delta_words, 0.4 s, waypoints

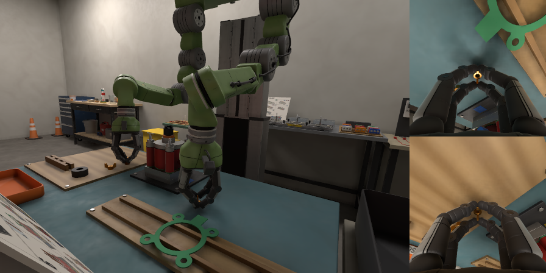R -271 233 704, 3 99 -14, 98 0 20, 0, tips 19 -7 146, 18 7 146, -18 7 146, -18 -8 146. L -7 241 448, -3 99 14, -98 0 -19, 0, tips 19 7 146, 18 -7 146, -18 -8 146, -18 7 146. Base. Camera 263, 1 20 98, 100 -3 0

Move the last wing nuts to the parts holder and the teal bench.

R down 1 open 3t500497500i500501500m500503500r500497500 L right 0 open 2t500503500i500499500m500499500r500501500 B500500500
